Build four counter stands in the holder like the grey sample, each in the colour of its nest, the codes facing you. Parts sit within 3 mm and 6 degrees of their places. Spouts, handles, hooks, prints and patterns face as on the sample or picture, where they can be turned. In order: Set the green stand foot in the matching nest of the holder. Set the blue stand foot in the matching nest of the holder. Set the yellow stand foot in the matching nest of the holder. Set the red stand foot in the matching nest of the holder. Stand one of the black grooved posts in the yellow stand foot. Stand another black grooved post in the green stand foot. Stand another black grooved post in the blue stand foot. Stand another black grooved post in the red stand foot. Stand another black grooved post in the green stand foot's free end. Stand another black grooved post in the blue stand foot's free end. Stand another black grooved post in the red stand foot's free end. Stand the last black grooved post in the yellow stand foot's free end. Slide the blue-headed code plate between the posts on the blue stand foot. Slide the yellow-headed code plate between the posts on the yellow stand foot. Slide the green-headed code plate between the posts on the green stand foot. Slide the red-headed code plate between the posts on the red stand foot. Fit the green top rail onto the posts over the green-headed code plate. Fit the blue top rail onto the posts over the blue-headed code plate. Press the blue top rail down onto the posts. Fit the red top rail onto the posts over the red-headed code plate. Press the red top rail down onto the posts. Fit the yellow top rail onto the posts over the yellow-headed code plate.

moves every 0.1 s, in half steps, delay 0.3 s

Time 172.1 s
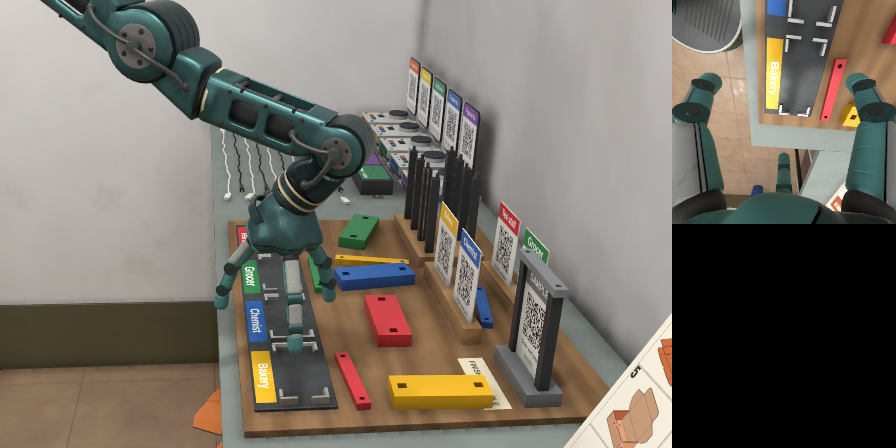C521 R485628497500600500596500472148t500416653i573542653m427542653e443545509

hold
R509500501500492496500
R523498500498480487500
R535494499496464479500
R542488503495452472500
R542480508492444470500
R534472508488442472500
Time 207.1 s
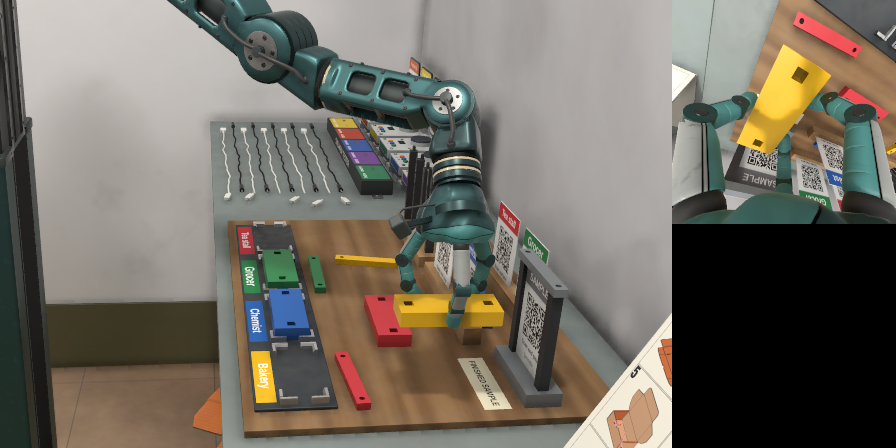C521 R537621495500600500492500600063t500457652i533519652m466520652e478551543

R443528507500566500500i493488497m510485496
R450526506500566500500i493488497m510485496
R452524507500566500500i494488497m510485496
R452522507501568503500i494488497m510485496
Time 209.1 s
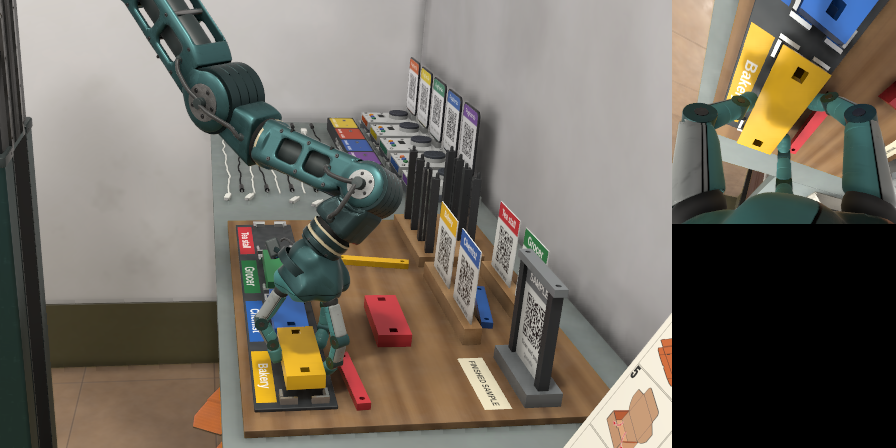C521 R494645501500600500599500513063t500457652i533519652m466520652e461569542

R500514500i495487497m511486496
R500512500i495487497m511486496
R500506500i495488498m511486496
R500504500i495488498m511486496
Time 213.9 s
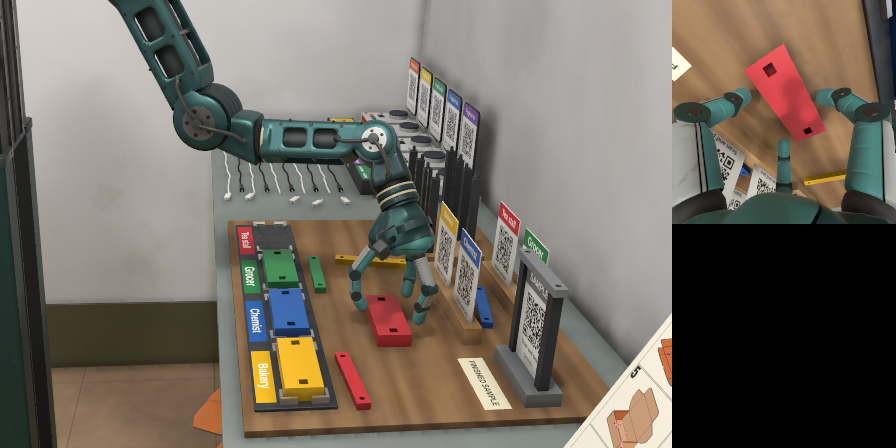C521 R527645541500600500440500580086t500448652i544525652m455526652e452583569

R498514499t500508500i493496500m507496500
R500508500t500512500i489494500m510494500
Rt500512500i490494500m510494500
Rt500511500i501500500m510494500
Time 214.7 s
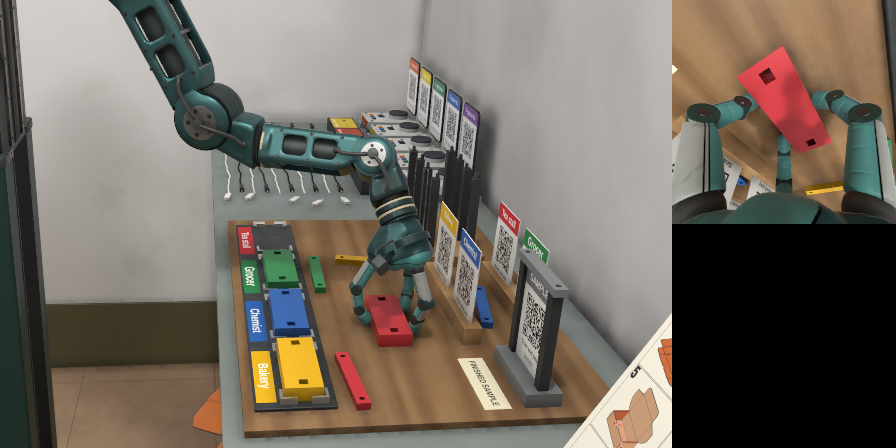C521 R527651541501600500440500580066t500460653i539523652m466519653e452583569

R491488511
R481478526
R463472553
R446468578
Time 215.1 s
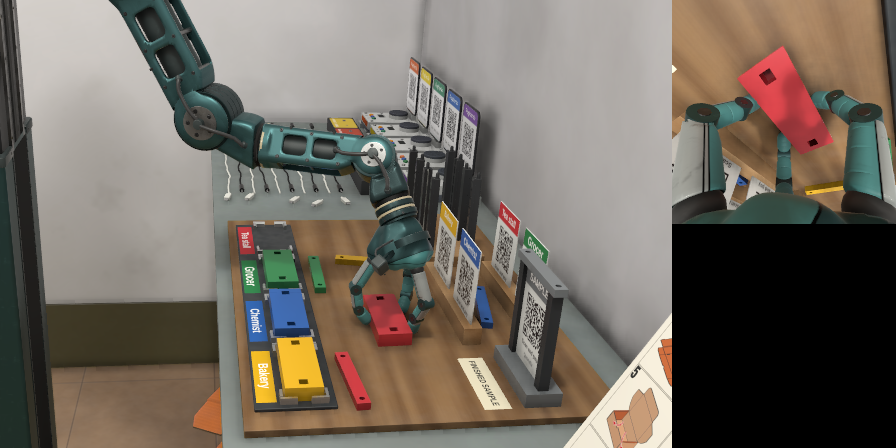C521 R527650542501600500440500580062t500461652i538522652m469518651e452583569

R437466590
R434466596
R433470597501498503500
R434474598
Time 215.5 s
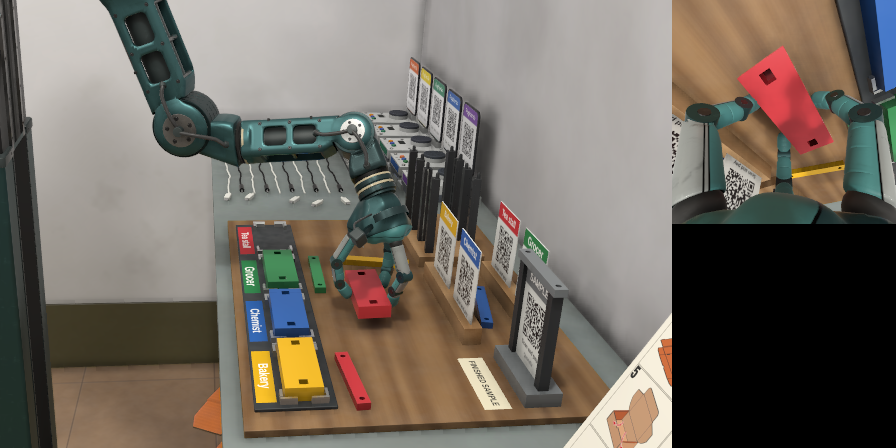C521 R517644555501600500440501580062t500462652i538522652m469518651e442587574

R435480601
R434488603
R436498604502498501500
R439504606
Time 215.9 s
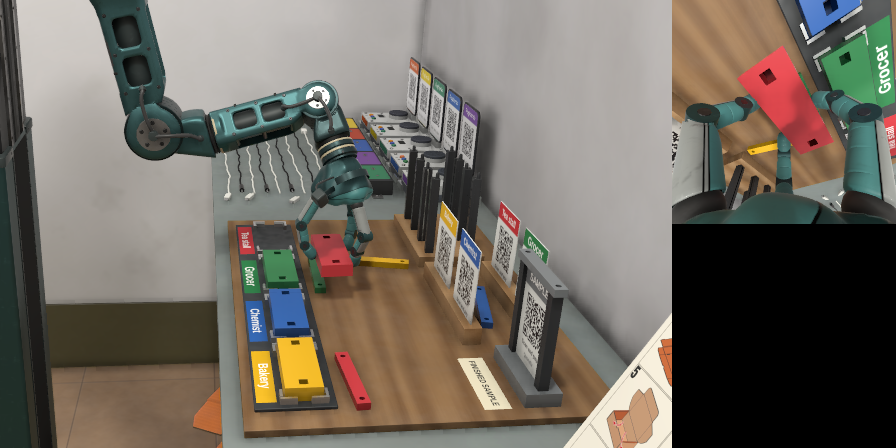C521 R503638576501600500440501580062t500462652i538522652m469518651e429591579

R442512605
R443518603
R449524593
R459524580
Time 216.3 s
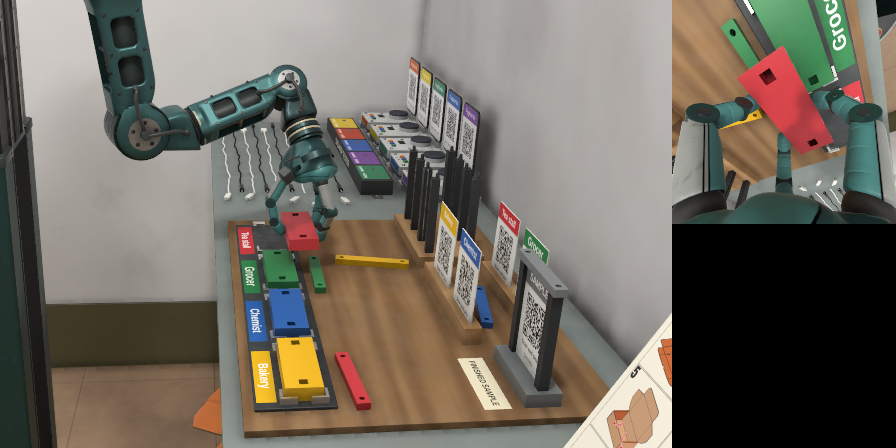C521 R489637599501600500439501579062t500462652i538522652m469518651e422592581

R474526554
R485524530
R493516512
hold
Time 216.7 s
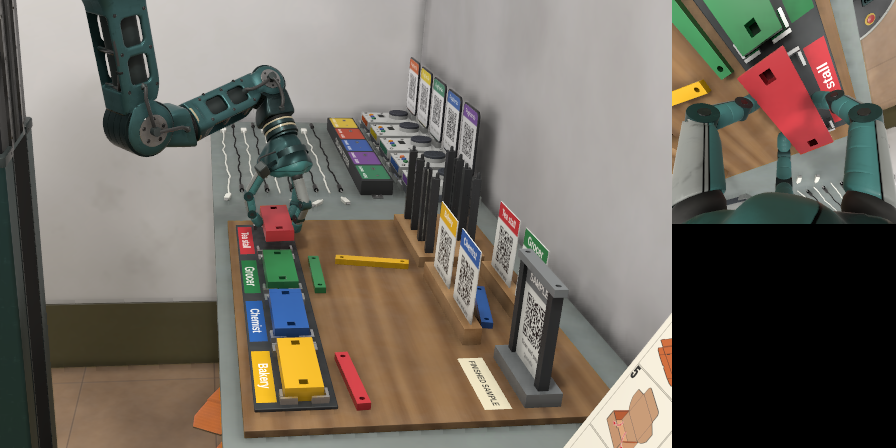C521 R479642618501600500439501579062t500462652i538522652m469518651e421592585

hold
hold
R503504499501500503500
R504508498500502504500
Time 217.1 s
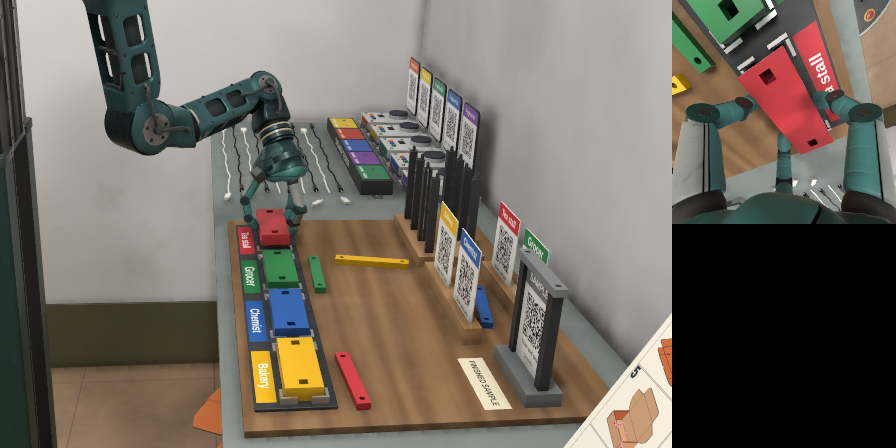C521 R478645620500600500439500579062t500462652i538522652m469518651e422592586

R501506498
R500504500
R500506500
R500510500
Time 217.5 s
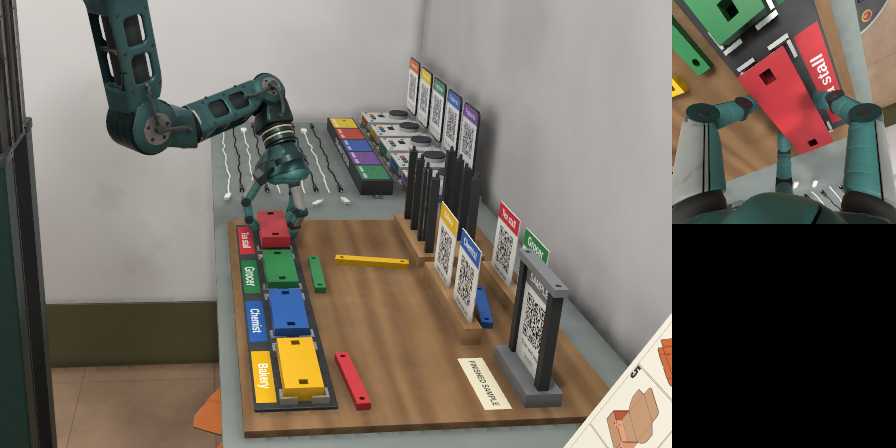C521 R478647620498600500440499580062t500462652i538522652m469518651e422591586

R500510500
R500510500
hold
R500502500
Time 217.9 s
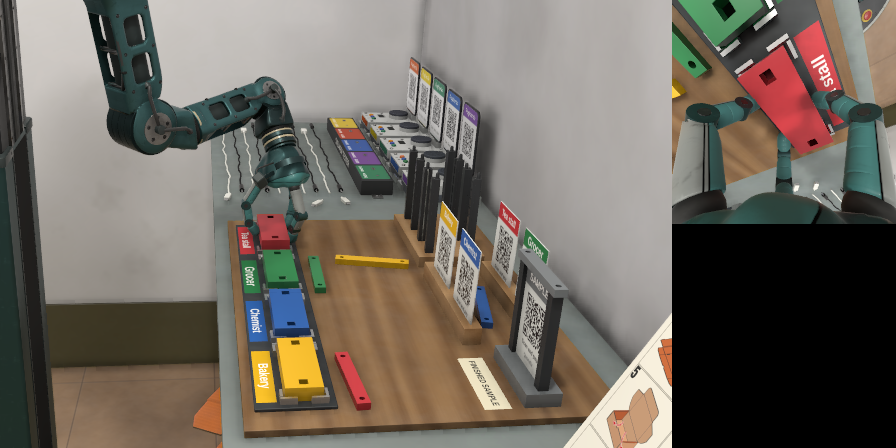C521 R478648620498600500440499580062t500462652i538522652m469518651e422591586

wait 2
R500502500t500508498i483490496m508495498
Rt500501500i491495499m501499500
R500502500t500493501i500500501m493504501
Rt500491501i503502500m490506501
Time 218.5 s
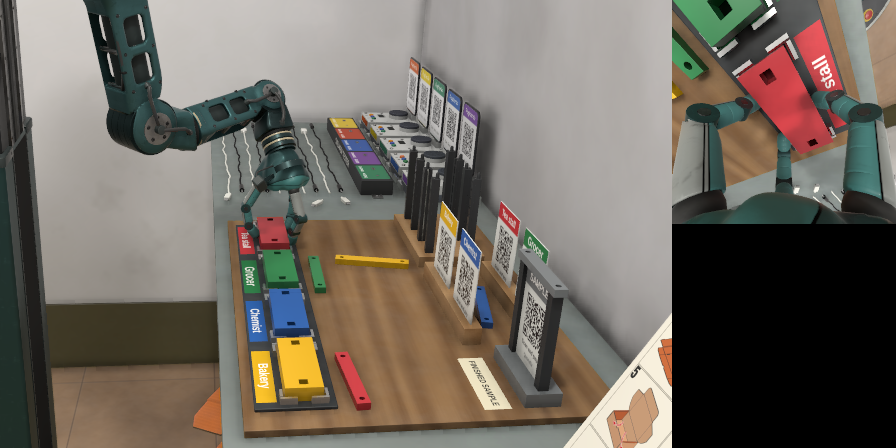C521 R478649620498600500440499580062t500462652i538522652m469518651e422591586

Rt500491500i503502500m489506501
R500498500t500494500
R500480500t500498500m497501500
R504460500t500503500i497499500m503498500
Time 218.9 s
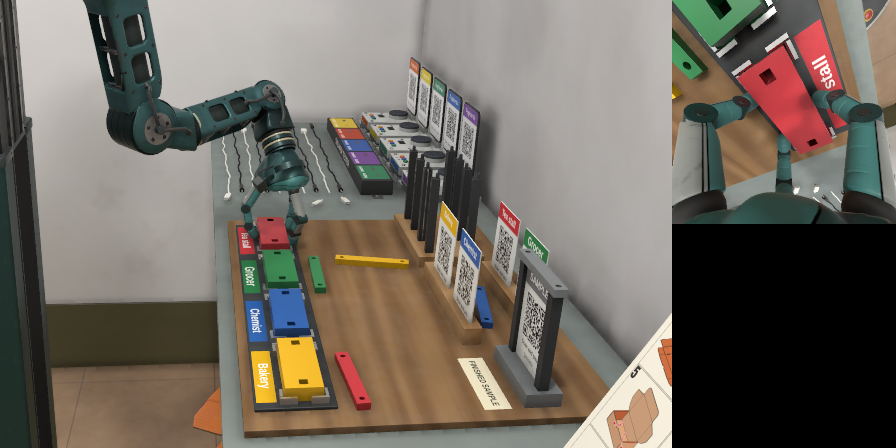C521 R478650620498600500440499580070t500457652i539523653m465520652e422591586

R523446500t500509500i492496500m508495500
R545436498500496500500t500512500i490494500m510494500
R564426497500488500500t500512500i490494500m510494500
R575418497500480500500t500512500i489494500m510494500
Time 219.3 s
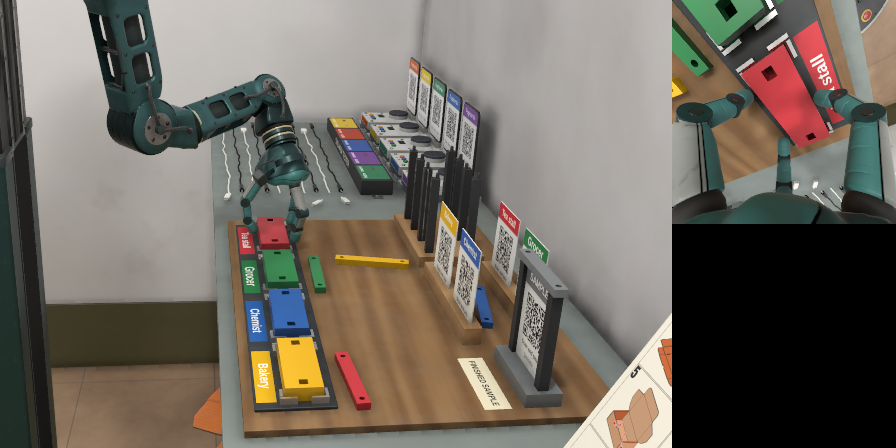C521 R478646620498600500440499580079t500452652i541524653m458524652e423591586

R578414496500472500500t500505500i496498500m504498500
R579412495500466500500t500504499i494496498m506497499
R579414495498460499500t500502500i498499500m502499500
R583418497499454497500t500504500i496498500m504498500
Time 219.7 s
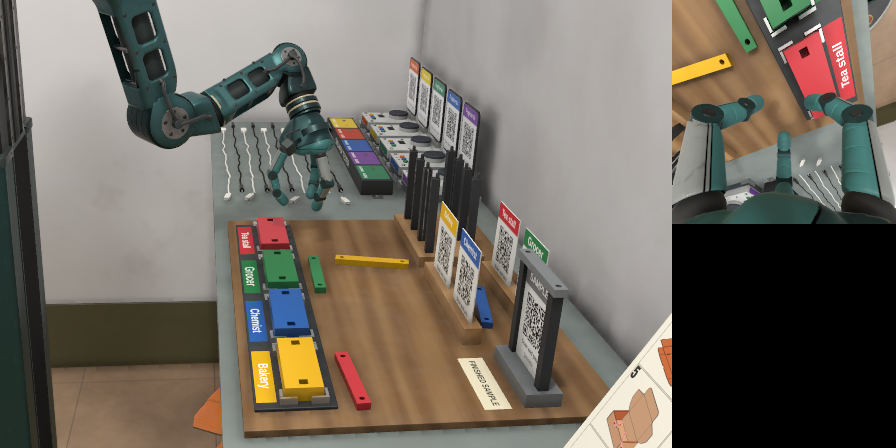C521 R491630619498600501433498574052t500466652i530517653m470517652e431589592

R588426500501454498500t500501500i498499500m502499500
R597436500501454498500t500507498i491495497m509495497
R605454502501454498500t500501500i499500500m501500500
R611470504501454498500t500505499i494497498m505497498
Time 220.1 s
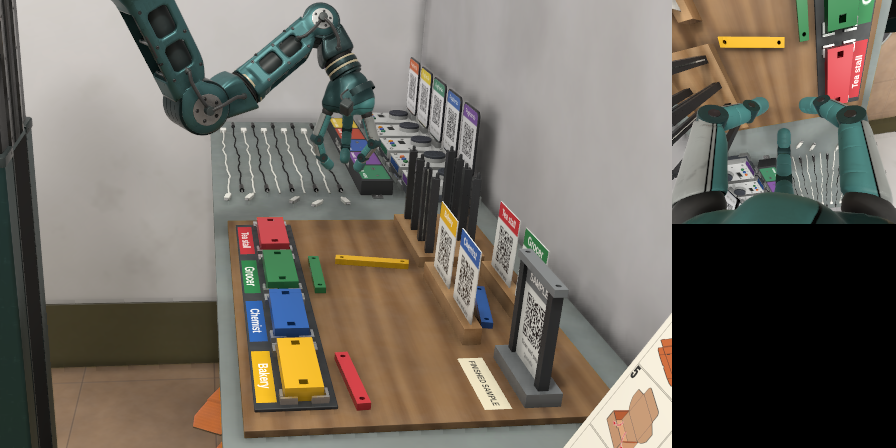C521 R509611618499600500414499551042t500471652i525515652m474515652e445584597

R612488506501456498500t500497501i503502501m497502501
R612504509500458496500t500498501i503502501m498501501
R608524509504462486500
R599542508506468478500i502501501
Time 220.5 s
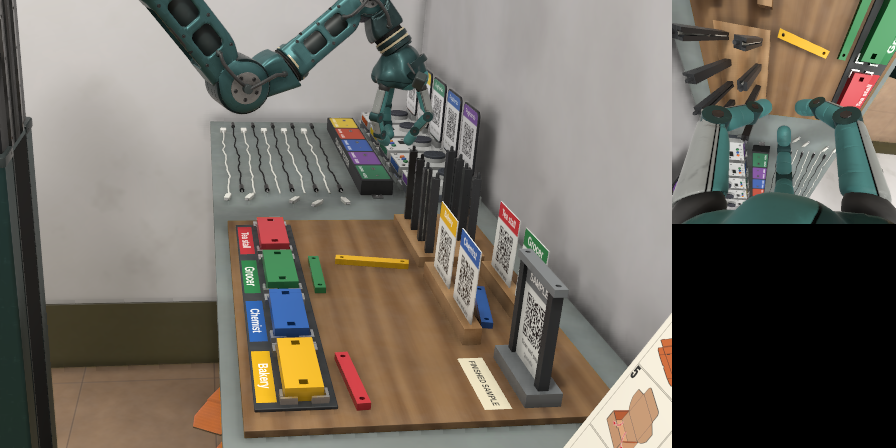C521 R531600619499600500402499519033t500475652i521512651m479512651e462574599

R577560507505478480500
R552568507504486486500
R530560504500494500500
R514546504496498514500
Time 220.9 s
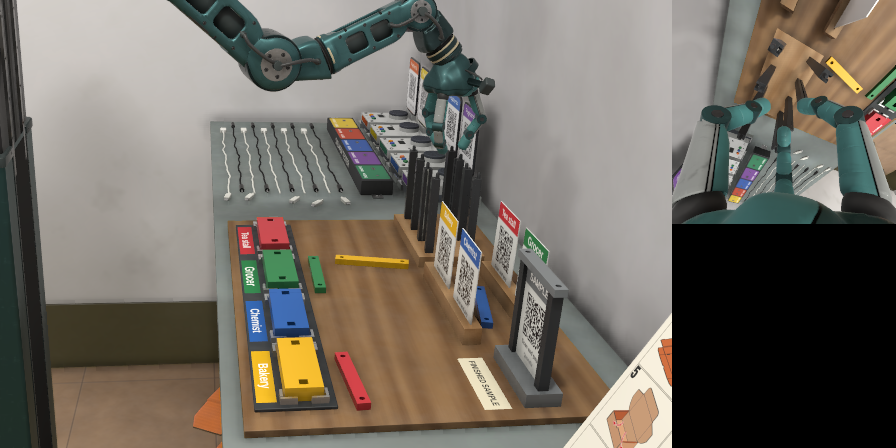C521 R555604620507600502401507490038t500473652i523513652m477513652e473565597

R505532503496498516500
R501524503495500513500
R497514501
R497504501499500502500
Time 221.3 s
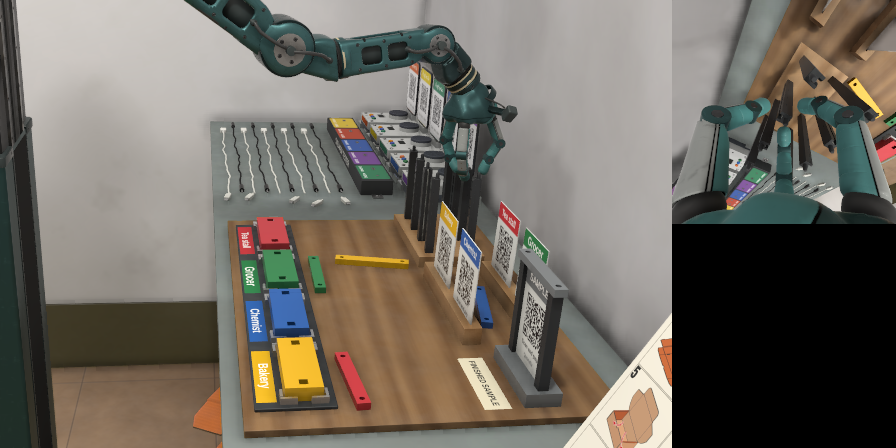C521 R564616621506600502402506484038t500473652i524514652m477513652e479557598

hold
hold
hold
R500510500e500510500
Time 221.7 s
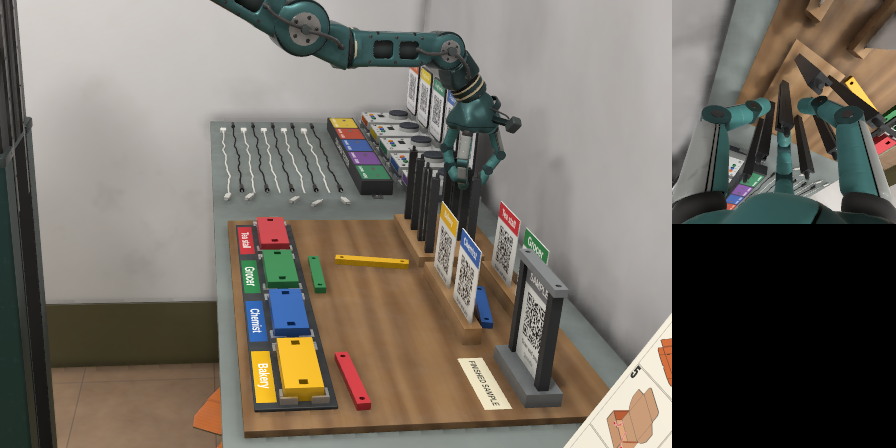C521 R563619621500600500401500484038t500473652i524514652m477513652e484551599

R500526500e500526500
R500542500e500538500
R500548500e503540499
R502548501e503536499
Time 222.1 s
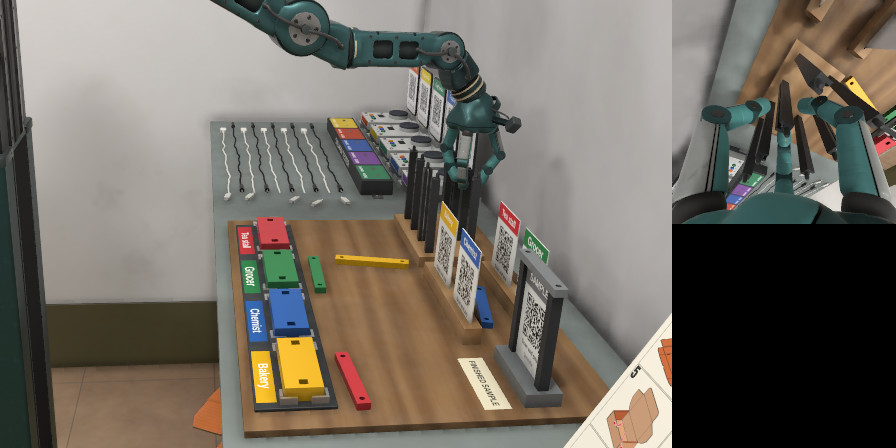C521 R563620621500600500401500483038t500473652i524514652m477513652e484551599

R500544500e503538499
R500532500e498544499
R500516500e497536498
Re498514499
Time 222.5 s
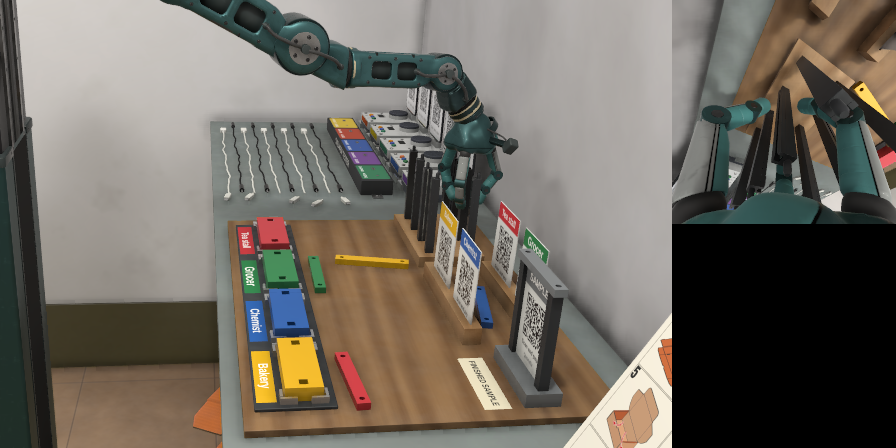C521 R563630621500600500401500484038t500473652i524514652m477513652e484559599

hold
hold
hold
Rt500502500i498499500m501499500
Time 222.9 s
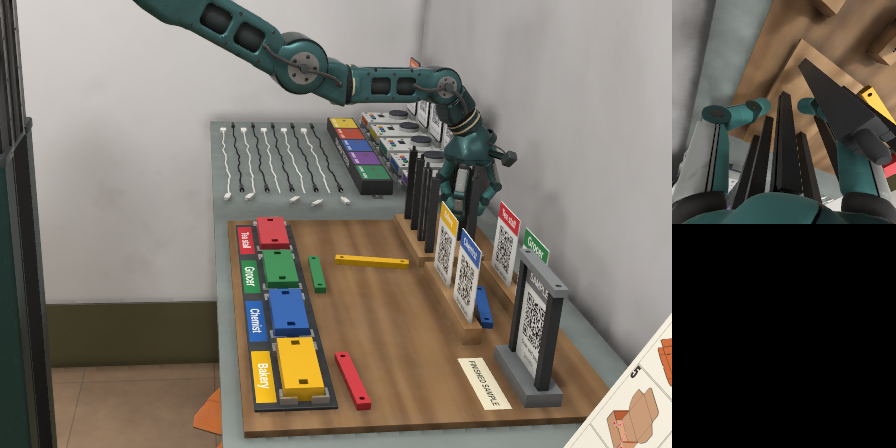C521 R563634621500600500401500483038t500473652i524514652m477513652e484566599

R500504500502502501500t500505500i496498500m503498500
R498506499t500505500
R499506497t500504500i496498500m503498500
R499506497t500502499i497498499m502499499
R500506500t500506498i492495497m508496497
